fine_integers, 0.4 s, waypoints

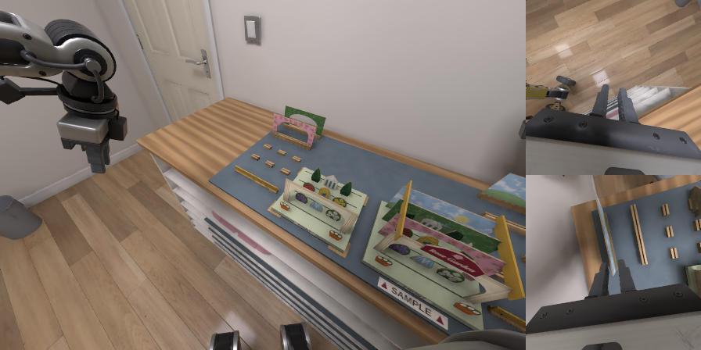R 363 -699 1014, -28 -31 -91, -74 67 0, 18. L 426 304 1052, -7 42 -91, 99 17 0, 18. Base. Head -6 46. Camera 120 -8 1299, 69 -7 -72, -10 -100 0
36313,-69920,101360,11123,-24969,2389,1822,42615,30362,105200,-17957,-21254,-3973,1779,0,0,0,-985,8005

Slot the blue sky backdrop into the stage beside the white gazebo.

33758,-74030,99637,11126,-24947,2449,1822,42621,30349,105213,-17955,-21252,-3978,1779,-2,-1,4,-989,8000
